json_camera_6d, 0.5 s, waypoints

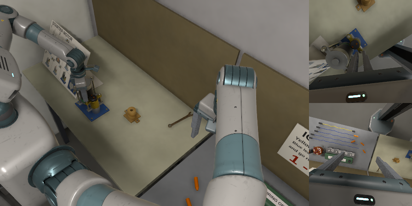R 169 126 770, -1 65 76, -72 -53 45, 128. L -357 -28 1406, -2 66 75, 24 74 -63, 16. Base. Camera 1202, 1 -65 -76
{"right": {"position": [0.169, 0.126, 0.770], "rotation": [-0.695, 0.542, -0.473, -0.719, -0.531, 0.447], "gripper": 0.128}, "left": {"position": [-0.357, -0.028, 1.406], "rotation": [0.971, -0.170, 0.170, 0.240, 0.735, -0.634], "gripper": 0.016}, "base": [0.000, 0.000, 0.000]}

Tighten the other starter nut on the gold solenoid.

{"right": {"position": [0.169, 0.125, 0.770], "rotation": [-0.695, 0.542, -0.473, -0.719, -0.532, 0.446], "gripper": 0.128}, "left": {"position": [-0.356, -0.058, 1.372], "rotation": [0.971, -0.170, 0.170, 0.240, 0.735, -0.634], "gripper": 0.046}, "base": [0.000, 0.000, 0.000]}
